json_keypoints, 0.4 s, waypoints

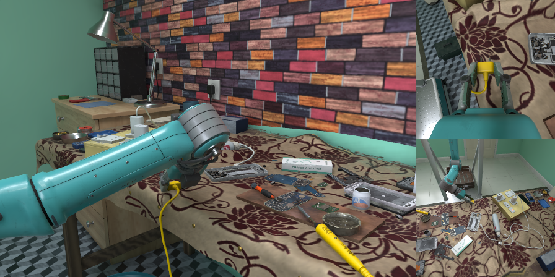R 851 46 21, 26 71 -65, 94 -34 0, 35. Camera 385 -571 303, 66 71 -23, 73 -68 -2
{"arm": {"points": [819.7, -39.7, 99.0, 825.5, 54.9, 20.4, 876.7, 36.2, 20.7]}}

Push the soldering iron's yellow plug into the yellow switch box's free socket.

{"arm": {"points": [820.8, -32.7, 139.3, 840.7, 54.9, 59.0, 860.9, 48.4, 59.7]}}
